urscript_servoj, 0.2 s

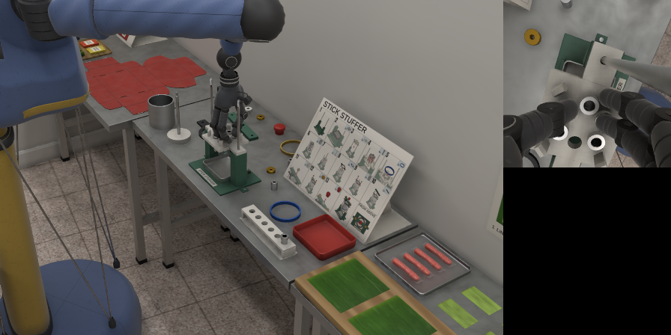R joints 99 43 -122 124 -68 -9 -35, 584 -239 169, -1 -4 -100, -93 -38 3, 20, tips 0 -21 175, 15 22 179, -15 21 177. Torso joints 813. Base. Camera -200 -2009 1330, 36 75 -56, 90 -43 1
servoj([1.7194, 0.7535, -2.1221, 2.1581, -1.1795, -0.1528, -0.6098])
rq_move(222)
set_thumb([0.000, -0.021, 0.175])
set_index([0.015, 0.022, 0.179])
set_middle([-0.015, 0.021, 0.177])
set_torso([0.813])
set_base([0.000, 0.000, 0.0000])

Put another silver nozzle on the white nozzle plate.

servoj([1.7187, 0.7517, -2.1226, 2.1560, -1.1801, -0.1522, -0.6097])
rq_move(190)
set_thumb([0.000, -0.033, 0.177])
set_index([0.015, 0.029, 0.178])
set_middle([-0.015, 0.031, 0.178])
set_base([0.000, 0.000, -0.0001])
